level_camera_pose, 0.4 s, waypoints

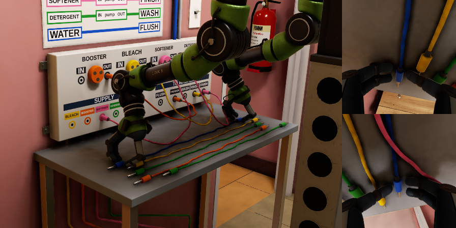R 280 523 1696, 11 94 31, -76 -12 64, 24, tips 0 -21 129, 12 20 131, -12 20 130. L -124 525 1229, -29 94 -16, 75 12 -65, 24, tips 0 21 129, 12 -20 130, -12 -20 131. Base. Camera 530, 1 29 96, 100 -4 0
R570631674511594531424488564024t500500500i500500500m500500500 L469631557471594484575512435024t500500500i500500500m500500500 B500500500

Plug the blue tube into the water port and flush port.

R568632672511594531424488564024t500499500 L469633557471594484575512435025t500501501m500499500
